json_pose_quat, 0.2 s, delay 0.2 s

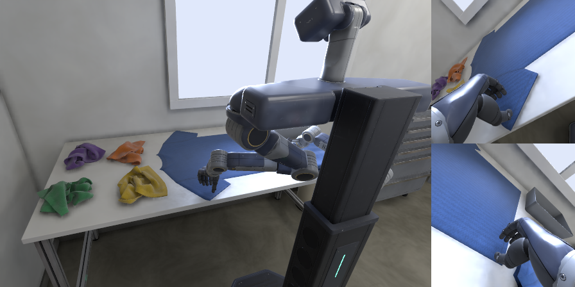R 440 -246 837, 3 0 -100, 100 0 3, 32, tips 15 23 125, 21 70 125, 4 70 126, -12 71 122, -27 73 109. L 330 224 837, 2 0 -100, -100 0 -2, 36, tips 15 -21 124, 21 -72 125, 4 -72 125, -12 -73 122, -27 -75 109. Base. Camera -473 511 1491, 83 -31 -46, -33 -94 4
{"right": {"position": [0.440, -0.246, 0.837], "rotation": [0.009, 0.707, 0.707, 0.011], "gripper": 0.032, "thumb": [0.015, 0.023, 0.125], "index": [0.021, 0.070, 0.125], "middle": [0.004, 0.070, 0.126], "ring": [-0.012, 0.071, 0.122], "little": [-0.027, 0.073, 0.109]}, "left": {"position": [0.330, 0.224, 0.837], "rotation": [0.006, -0.707, 0.707, -0.009], "gripper": 0.036, "thumb": [0.015, -0.021, 0.124], "index": [0.021, -0.072, 0.125], "middle": [0.004, -0.072, 0.125], "ring": [-0.012, -0.073, 0.122], "little": [-0.027, -0.075, 0.109]}, "base": [0.000, 0.000, 0.000]}

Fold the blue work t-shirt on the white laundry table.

{"right": {"position": [0.440, -0.245, 0.831], "index": [0.021, 0.071, 0.126], "middle": [0.004, 0.071, 0.126]}, "left": {"position": [0.330, 0.224, 0.831], "thumb": [0.015, -0.021, 0.125], "index": [0.021, -0.072, 0.126], "middle": [0.004, -0.072, 0.126], "little": [-0.027, -0.074, 0.109]}}
